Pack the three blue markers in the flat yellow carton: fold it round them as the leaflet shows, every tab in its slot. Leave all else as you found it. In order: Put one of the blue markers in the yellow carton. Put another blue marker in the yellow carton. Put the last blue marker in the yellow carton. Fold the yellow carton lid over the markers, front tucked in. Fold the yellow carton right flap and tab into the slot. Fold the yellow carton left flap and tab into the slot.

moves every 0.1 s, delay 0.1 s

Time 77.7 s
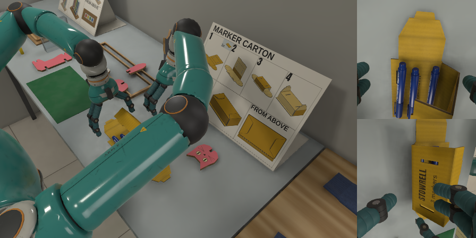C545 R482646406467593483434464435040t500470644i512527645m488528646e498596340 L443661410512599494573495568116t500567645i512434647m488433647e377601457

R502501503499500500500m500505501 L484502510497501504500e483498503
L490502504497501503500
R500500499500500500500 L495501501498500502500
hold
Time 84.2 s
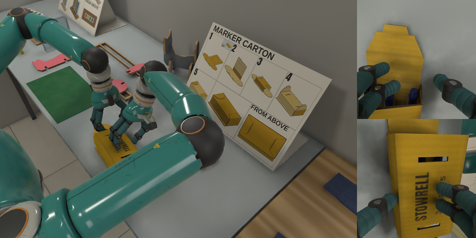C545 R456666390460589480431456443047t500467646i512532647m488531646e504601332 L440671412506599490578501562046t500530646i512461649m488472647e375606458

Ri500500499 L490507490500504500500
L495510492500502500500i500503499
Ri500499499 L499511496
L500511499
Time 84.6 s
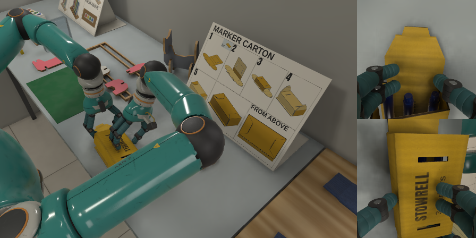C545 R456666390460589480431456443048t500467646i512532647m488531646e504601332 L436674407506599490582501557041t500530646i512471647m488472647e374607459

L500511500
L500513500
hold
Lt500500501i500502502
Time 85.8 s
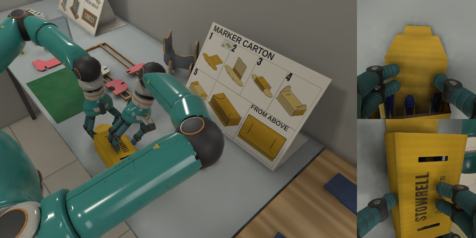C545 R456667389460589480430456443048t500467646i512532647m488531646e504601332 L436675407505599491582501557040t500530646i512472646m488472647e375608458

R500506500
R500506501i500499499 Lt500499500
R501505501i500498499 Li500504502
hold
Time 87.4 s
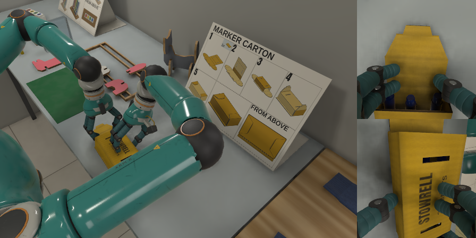C545 R456669390460589479431456443047t500469645i512534647m488530646e505603333 L436675407505599490582501557040t500530646i512472647m488472647e375608458

Rm500499500 L501491501t500498499
L501485500t500501500i500503500
L500489500i500499499
Li500497498
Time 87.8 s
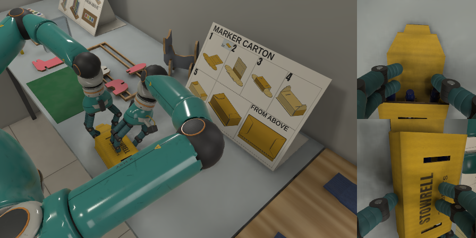C545 R456669390460589479431455443047t500468646i512535647m488531647e505603333 L436671407505599490582501557036t500527645i512475648m488472647e374606458

Rt500500499 Lt500501500
hold
Rm500501500
hold
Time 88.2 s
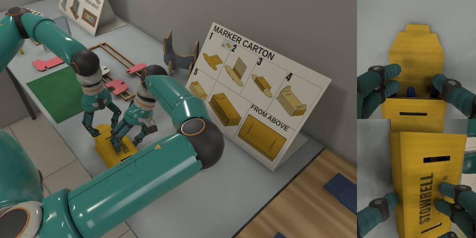C545 R456669390460589479431455443047t500468645i512535647m488531646e505603333 L436670407506599490582501557039t500529646i512473647m488472647e374606458

hold
Rm500499500 L500501501
Rt500501500i500495500
Rt500502500
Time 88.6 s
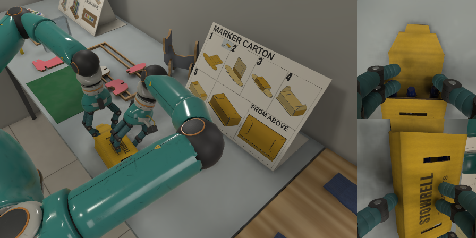C545 R456670390460589479431455443048t500468645i512535647m488531646e504603333 L435670407506599490582501557039t500529646i512472646m488472647e373606458

hold
Rt500501500m500497500 Lt500502500i500498500m500498500
Lt500511500i500489500m500489500
Rt500499500m500498500 Lt500519500i500481500m500481500
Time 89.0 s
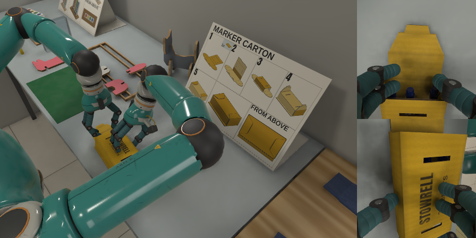C545 R456669390460589479431455443047t500469645i512535647m488531647e504603333 L435670407506599490582501557040t500529646i512472646m488472647e373606458

Lt500525500i500475500m500475500
Lt500525500i500473500m500472500
Ri500496500m500501500 Lt500518500
Lt500511499
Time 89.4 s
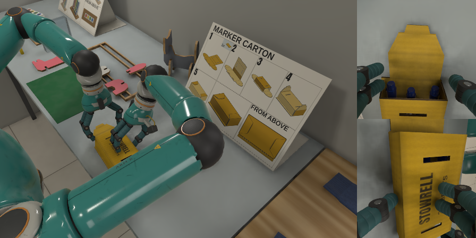C545 R456669390460589479431455443047t500468645i512535647m488531647e504603333 L435670407506599490582501557088t500553646i512448647m488448648e373606458

hold
Lt500503500
Rm500499500 Lt500501500
Li500499500
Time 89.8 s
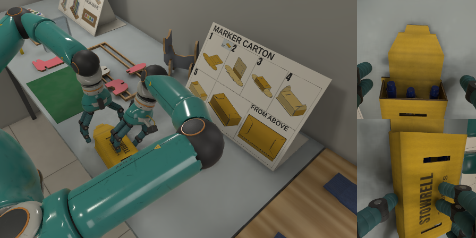C545 R456669390460589479431455443048t500468645i512535647m488531647e504603333 L435670407506599490582501557110t500564645i512437647m488437647e373606458

Rt500501500
L501500500499500500500
L501501499495500497500
L502503497490500493500e481505504
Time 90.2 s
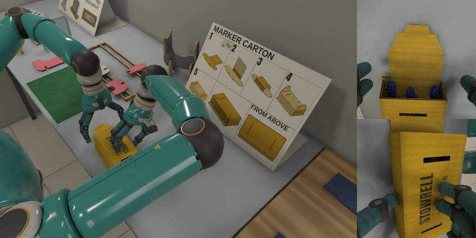C545 R456669390460589479431455443047t500469645i512535647m488531647e504603333 L436670407506599489582501557110t500564646i512437647m488437647e373606458

Rt500499500 L508504489487500489500
R500503500 L514506481486500489500
L516506479490500492500
L514504481
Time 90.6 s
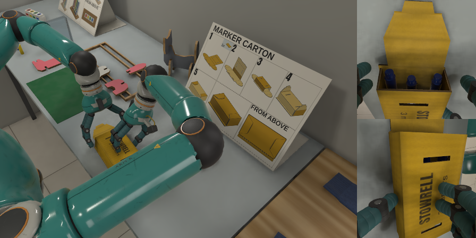C545 R456669390460589479431455443048t500468645i512535647m488531647e504603333 L439672402518594472582501557111t500564646i512437647m488436647e367610460

Rt500499500i500497500m500501500 L509501487
Ri500496499 L504500495
hold
R500503500i500495499
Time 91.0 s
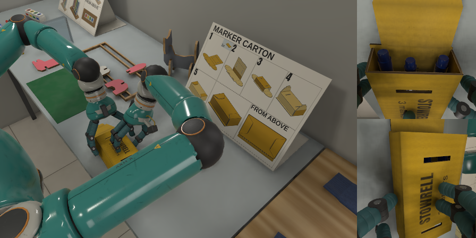C545 R456670390460589479431455443049t500468645i512535647m488531647e504603333 L443673396521593469582500557111t500564646i512437647m488436647e372612459

Ri500494500 Lt500497500i500502500m500501500
Ri500493500 Lt500489500i500510500m500509500
Lt500488500i500511500m500511500
Ri500492499 Li500511500m500510500
R500503500i500491499 Lt500495500i500499500m500510500
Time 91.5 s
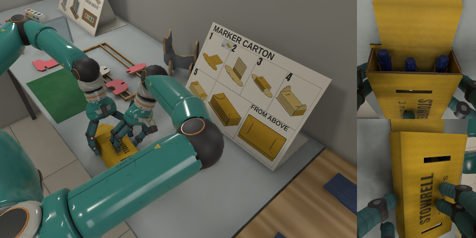C545 R456670390459589479431455443049t500467645i512535647m488532646e504603333 L443673396521593469582500557096t500556646i512443647m488443647e372612460

Ri500491500 Lt500497500m500498500
Lt500496500
Ri500491500 Lt500501500i500501500m500501500
Ri500491500 Lt500499501i500506501m500507500
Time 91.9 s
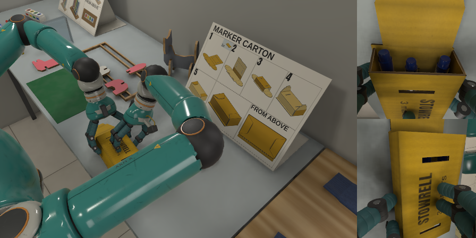C545 R456669390459589479431455444049t500467645i512533646m488532647e504603333 L443673396521593469582500557090t500551646i512443647m488445647e372612460

Lt500494501i500511501m500512500
Ri500491500 Lt500489500i500513500m500513500
Li500511500
Lt500488499i500512500m500513500
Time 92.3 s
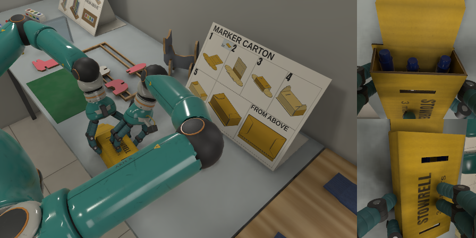C545 R456669390459589479431455444048t500467645i512533647m488532647e504603333 L443673396521593469582500557086t500551646i512446647m488448647e372612460

Lt500487499m500513500
Ri500491499 Lt500487499i500510500m500513500
Lt500487499m500513499
Lt500486499
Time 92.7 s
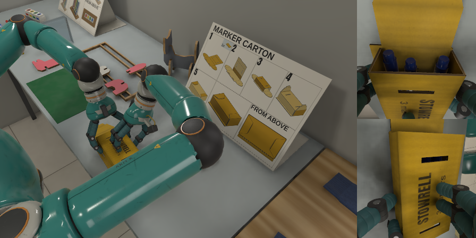C545 R456669390459589479431455444048t500467645i512532647m488532647e504603333 L443673396522593469582500557081t500548646i512450647m488451647e372612460

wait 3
Lt500492500i500506500m500508500
Lt500499500i500501500m500501500
R500505500 L500499500t500501500i500499500m500499500
Lt500502500i500497500m500497500
Lt500502500i500497500
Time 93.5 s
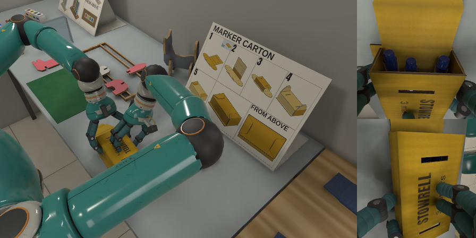C545 R456669390459589479431455444048t500467645i512532647m488532647e504603333 L443673396521593469582500557083t500550646i512450647m488450647e372612460

Lm500498500
Li500501500
Ri500491499 Lt500502500i500501500
Li500500499
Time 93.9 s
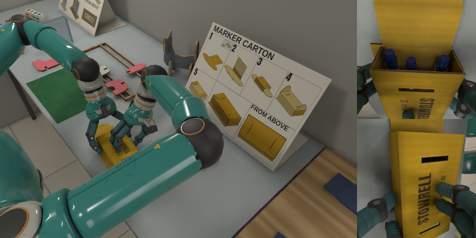C545 R456670390459589479431455444048t500467645i512532647m488532647e504603333 L443673396521593469582500557087t500552646i512447647m488448647e372612459

R501506500 Lt500502500i500499500
R501508500
R500508500
R500508500
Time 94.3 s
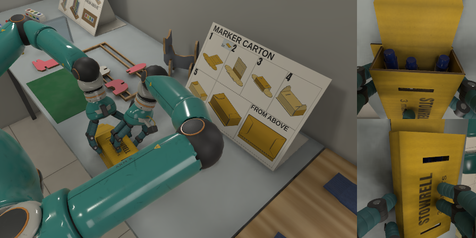C545 R456670390459589479431455444049t500467645i512533646m488532647e504603333 L443673396521593469582500557089t500553646i512447647m488448647e372612460

Ri500489500
R500506500
R501500500
R501493501i500488500
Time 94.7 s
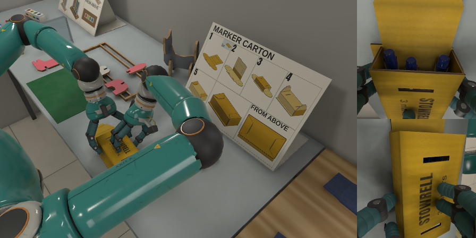C545 R456670390459589478431454444049t500467645i512533647m488532647e504604333 L443673396521593469582500557089t500554646i512447647m488448647e372612460

R502486502
R502483501i500499500
Ri500506500
R501497500i500508500
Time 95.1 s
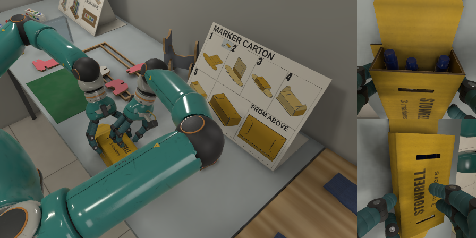C545 R457664390460589480431456443044t500467645i512524646m488532647e504601332 L443673396521593469582500557089t500554646i512447647m488448647e372612460

Ri500507500
hold
hold
R505489491t500498500i500504500m500503500 L499500500t500497500i500502500m500502500
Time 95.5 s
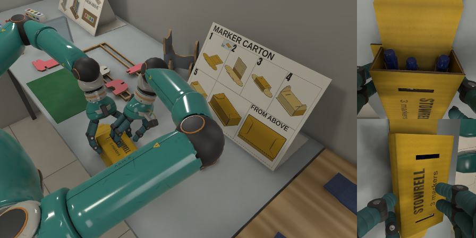C545 R457664390460589480431456443048t500467645i512531647m488532647e504600332 L443673396521593469582500557089t500554646i512447647m488448647e372612460

R509480479502501499500t500491500i500510500m500509500 L498500501t500489500i500510500m500511500
R508485462507502496500i500509500e514480454 Lt500488500i500511500m500512500
R505495446510502493500 L499500500t500498500i500511500m500506500e499496500
R504501439511503492500 Lt500497500i500502500m500503500e501496499
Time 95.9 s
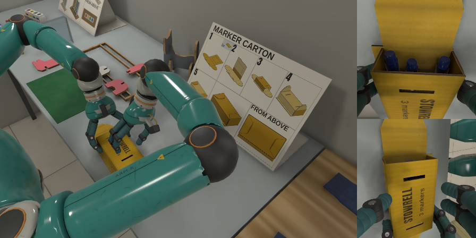C545 R460659378464592487428463442063t500460645i512539647m488539647e508595321 L443673397521593469582500557081t500550646i512451647m488452647e371612460

R505504440511503492500 Lt500490500i500505500m500506500
R512510443508502494500 Lt500483500i500508500m500509500
R518516450505501497500 Lm500510500
R518523463502500499500 L500500500499499499500t500484499i500512500m500513500
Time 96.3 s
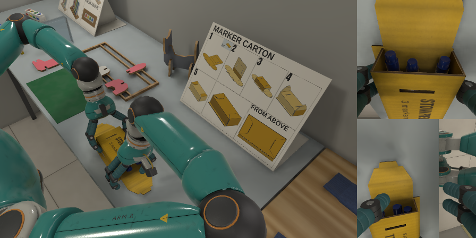C545 R465662353474596502422480440065t500458645i512540647m488541647e511592289 L443673397521593469582500557081t500549646i512451647m488452647e371611460

R514527477 L500499501497499498500
R507526490 L499499502496500498500
R502521498 L499499502496500498500
R500512500
